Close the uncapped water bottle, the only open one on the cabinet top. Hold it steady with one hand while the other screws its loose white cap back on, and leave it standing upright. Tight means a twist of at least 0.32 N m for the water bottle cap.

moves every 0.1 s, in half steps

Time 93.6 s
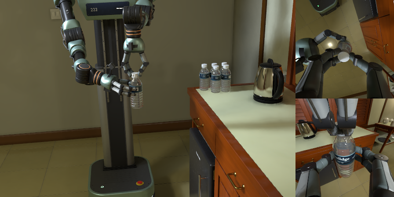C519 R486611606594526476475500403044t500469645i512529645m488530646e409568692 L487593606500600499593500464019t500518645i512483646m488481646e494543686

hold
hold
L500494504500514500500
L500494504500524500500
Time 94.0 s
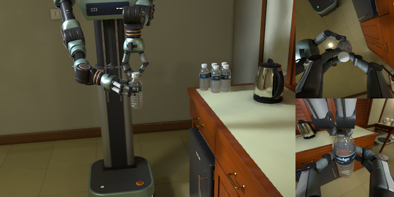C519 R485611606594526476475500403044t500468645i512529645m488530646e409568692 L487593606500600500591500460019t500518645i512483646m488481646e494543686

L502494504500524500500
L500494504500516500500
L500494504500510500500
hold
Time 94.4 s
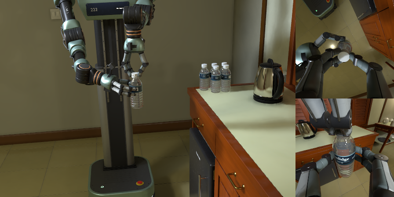C519 R486611606593526476475500403044t500468645i512529645m488530645e409568693 L487593606499600500588501452019t500518645i512483646m488481646e494542685

hold
hold
hold
Rt500533487i500478495m500477494 L500492504
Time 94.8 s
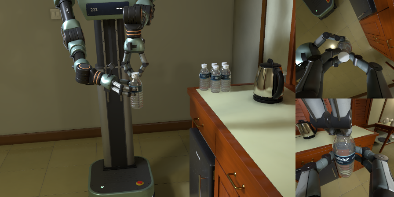C519 R486611606594526476475500403044t500468645i512529645m488530645e409568693 L487593606499600500588500452019t500518645i512483646m488481646e494542685

hold
hold
hold
Rt500517495i500489498m500488498
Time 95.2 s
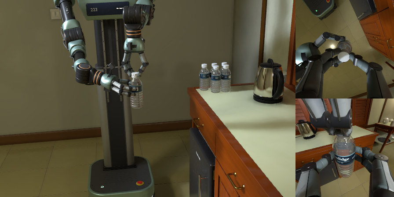C519 R486611606594526476475500403044t500468645i512529645m488530645e409568693 L487593606499600500588500452019t500518645i512483646m488481646e494542685

Rt500499500i500499500m500499500 L500494504500502498500
Rt500499500i500501500m500501500
Rt500498500i500502500m500503500 L499494506498502500500
Rt500498500i500503500m500504500 L499494506
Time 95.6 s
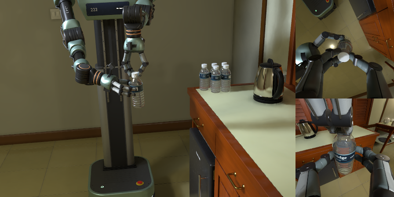C519 R485611606594526477476500403050t500465646i512532645m488532646e409568692 L487593606500600499588500452019t500518645i512483646m488481646e494542686

Rt500493500i500507501m500509501
R494492505t500484500i500518501m500516501
R483488509t500482500i500521501m500518501 L501498506
R469484511t500487500i500514500m500513500 L512496505500502500500t500473486i500520491m500526489
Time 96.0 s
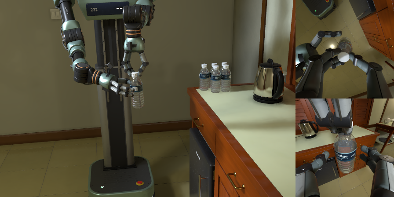C519 R483610607594526478477500403083t500449646i512550647m488549647e408569693 L488593606500600499588500452019t500518645i512484646m488481646e494543686

R457478512 L528496506
R453476514 L551496508
R454478516 L577496511
R456480516 L597496512500496500500
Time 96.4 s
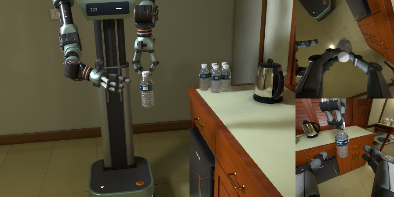C519 R473606609594527477477500403090t500446646i512553647m488552647e403576699 L501592606500600499587500452019t500518644i512484646m488481646e500545686

R459478515 L611498515500490500500
R467482511 L615500522500490500500
R477488508 L614502526500490500500
L608506529500490500500
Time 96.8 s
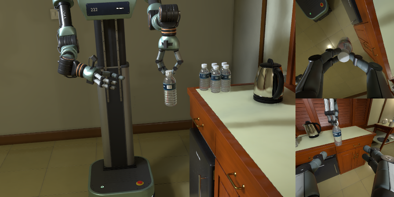C519 R467603611594526478477500403090t500446646i512553647m488552647e399579703 L526593610500600500591500459019t500518644i512484646m488481646e514549688

L608510533500490498500
L605516539500490498500
L605524543500490500500
L600526547500490500500
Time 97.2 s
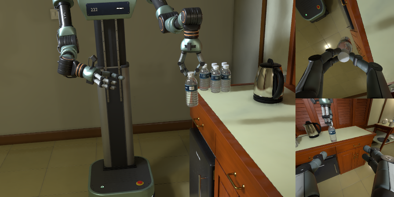C519 R467603611594526478477500403090t500446646i512553647m488552647e399579703 L549599618500600500594500465019t500518644i512484646m488481646e528554694

L598526550500490500500
L596526554500490500500
L593528558500490498500
L587526562500490498500
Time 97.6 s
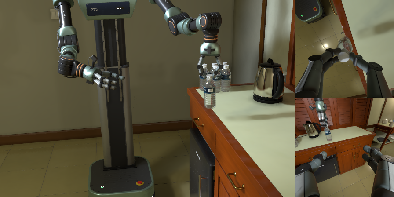C519 R467603611594526478477500403090t500446646i512553647m488552647e399579703 L570605630500600500596500473019t500518644i512484646m488481646e541557703

L585526565500490500500
L579524565498490500500
L567524560498492498500
L550528546500494498500
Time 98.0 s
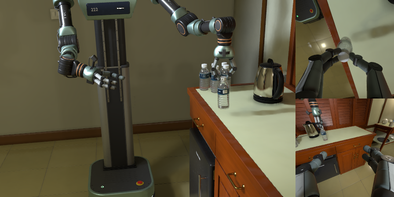C519 R467603611594526478477500403090t500446646i512553647m488552647e399579703 L587612643501600499598499479019t500518645i512484646m488481646e552560715

L532530531
L515524517
L503516508500500500500
L498508504
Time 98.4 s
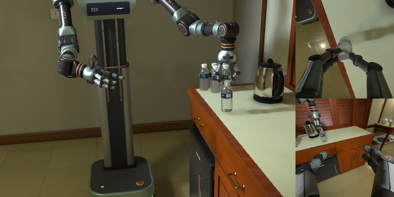C519 R467603611594526478477500403090t500446646i512553647m488552647e399579703 L590618646500600500598500480019t500518645i512484646m488481646e554560717

L496506502
L498504504
L498502502
hold
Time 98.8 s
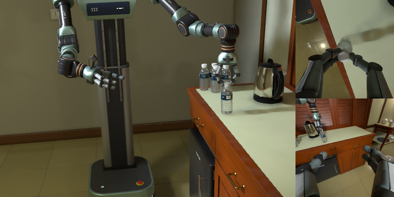C519 R467603611594526478477500403090t500446646i512553647m488552647e399579703 L591620646500600500598500480019t500518645i512484646m488481646e553561717

hold
hold
hold
hold
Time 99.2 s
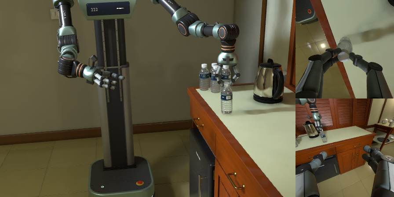C519 R467603611594526478477500403090t500446646i512553647m488552647e399579703 L591620645500600500598500480019t500518645i512484646m488481646e553561717

R494498499 L494496503
hold
hold
L498494502
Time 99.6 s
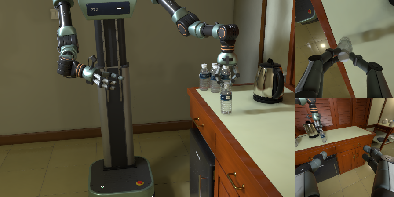C519 R467603610594526478477500403090t500446646i512553647m488552647e399578702 L590620645500600500598500480019t500518645i512484646m488481646e553561717

hold
Lt500479491i500515494m500520492
L498494504500498500500t500493498i500505499m500507498
L496494502500496500500t500501500i500499500m500499500
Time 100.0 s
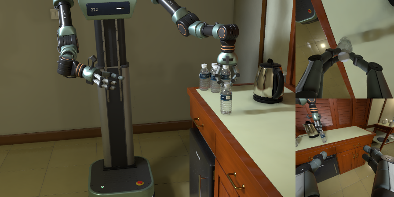C519 R467603611594526478477500403090t500446646i512553647m488552647e399578702 L590620645500600500598500481020t500519645i512483646m488480647e553561717

Lt500502500i500498500m500498500
Lt500502500i500497500m500497500
L498496504t500503500i500496500m500496500
Lt500513500i500486500m500488500
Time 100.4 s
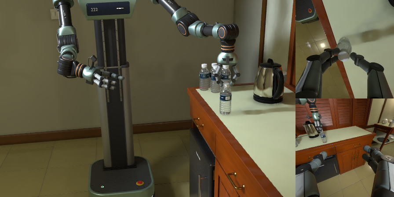C519 R467603611594526478477500403090t500446646i512553647m488552647e399578702 L590619645500600500598500482028t500523645i512479647m488476647e553561717

Lt500517500i500481500m500484500
L498496504i500485500m500488500
L498492502500502500500
L498486502
